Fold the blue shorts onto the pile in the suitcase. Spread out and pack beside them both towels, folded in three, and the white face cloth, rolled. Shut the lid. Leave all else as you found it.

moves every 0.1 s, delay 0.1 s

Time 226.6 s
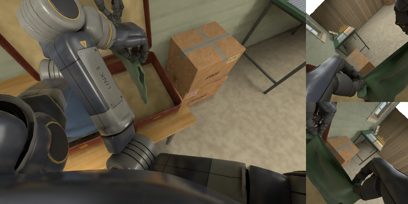C563 R487579331510599510571486569003t509537624i518553626m504558625r487550622l473550610e491586257 L469579375513599503404514475000t521459624i520443627m504449625r487453622l473451609e430589320 E511563

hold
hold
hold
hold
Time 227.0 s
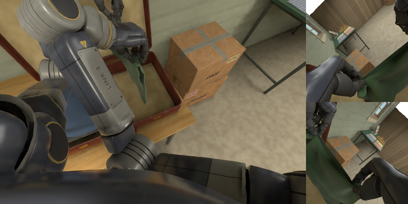C563 R487579331510599510571486569003t509537624i518553626m504558625r487550622l473550610e491586257 L469579375513599503404514475000t521459624i520443627m504449625r487453622l473451609e430589320 E511563

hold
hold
R500504497 L500503498
R499509496500501501500e499502493 L499508496500501501500e494504496
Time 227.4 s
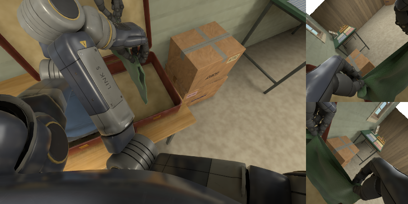C563 R487580330510599510571486569003t509537624i518553626m504558625r487550622l473550610e491587257 L469580375513599503404514475000t521459624i520443627m504449625r487453622l473451609e430589320 E511563

R499511495499502501500e498501490 L499511495e491505494
R499511495e498501490 L500511495500502501500e492505494
R500513495499501501500e498502489 L500512496500502501500e491504494
R500514496499502501500e498501488 L500514496500502502500e488503493
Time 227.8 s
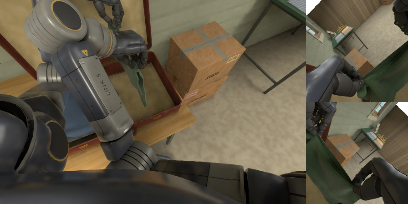C563 R486585329509599508572488568003t509537624i518553626m504558625r487550622l473550610e490587254 L468585373512599503403512478000t521459624i520443627m504449624r487453622l473451609e428591318 E511563

R500514496499502501500e499502492 L501514496500502502500e487503492
R501515496499502501500e502505495 L501514497500502501500e488502493
R502515497499502501500 L501514497500502501500e489501493
R502514497499502501500 L502514497500502502500e490501494
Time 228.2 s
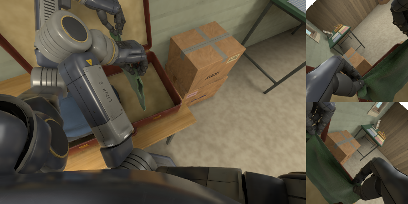C563 R486592328507600506575490566003t509537624i518553626m504558625r487550622l473550610e491590249 L468592372510600502402510481000t521459624i520443627m504449624r487453622l473451609e421592314 E511563

R502514498499502502500 L503514498500501503500e495502496
R504514499498501503500 L504514499499501503500e500503498
R507513501497501503500 L507513501499501503500
R510513502497500503500 L509513502500500504500
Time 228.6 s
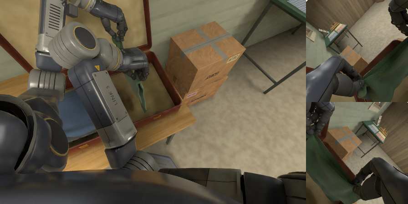C563 R487599328504600503576495565003t508537624i518553626m504557625r487550622l473550610e492592249 L470599372505600501402505482000t521459624i520443627m504450624r487453622l473451609e421593313 E511563

R511513503498500504500 L511513503500500505500
R512513503498500503500 L512512504500500504500
R513513504 L513512504500500502500
R514514504499500501500 L513513504
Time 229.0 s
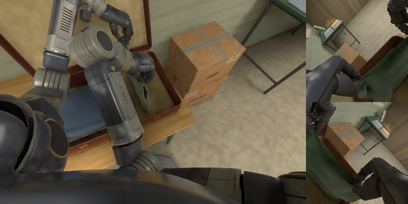C563 R491604330500600500576500565003t509537624i518552626m504557625r487550622l473550610e493594249 L473604374500600500402500482000t521459624i520443627m505450624r487453622l473451609e423594314 E511563

R515513504 L515513505
R517513505 L517513505i499525490
R518513505 L517513506
R518513505 L517513506
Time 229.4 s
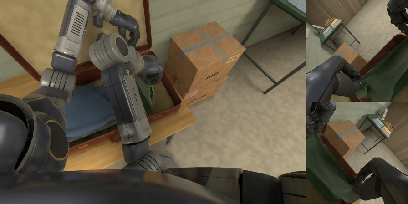C563 R498610333500600500576501565003t509537624i518552626m504557625r487550622l473550610e496599250 L480610377500600500402500482000t521459624i521443627m505450624r487453622l473451609e426595314 E511563

R517513505 L518513506
R517513506 L517512506
R517513505 L516512505
R516512505e505505500 L515512505
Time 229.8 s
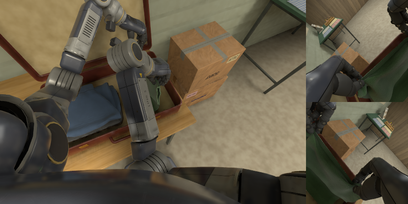C563 R505616336499600500576501565003t509537624i518552626m504557625r487550622l473550610e500603251 L487616380500600500402500482000t521459624i521443627m505450624r487453622l473451609e431596316 E511563

R515512504 L515512504
R513512504 L514512504
R513512504 L513512504
R513511504 L512511504
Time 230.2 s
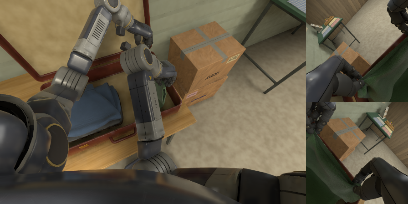C563 R511622338500600500576501565003t509537624i518552626m504557625r487550622l473550610e502606251 L493622382500600500402500482000t521459624i521443627m505450624r487453622l473451609e434597317 E511563

R512510503 L512510504
R511510502 L511509503
R511510502 L511508502
R510509502 L510509502
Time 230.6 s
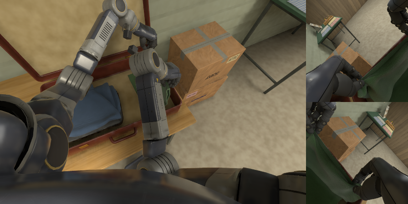C563 R516628340500600500576501565003t509537624i518552626m504557625r487550622l473550610e506609251 L498628384500600500402500482000t521459624i521443627m505450624r487453622l473451609e439597317 E511563

R509508502 L509508502
R508507502 L508507502
R507506501 L507506502
R506506501 L506505501
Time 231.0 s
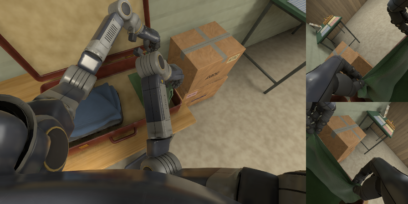C563 R519631341500600500576501565003t508537624i518552626m504557625r487550622l473550610e507610251 L501631385500600500402500482000t521459624i521443627m505450624r487453622l473451609e441597318 E511563

R504503500 L504502500
hold
R501499498
hold
hold
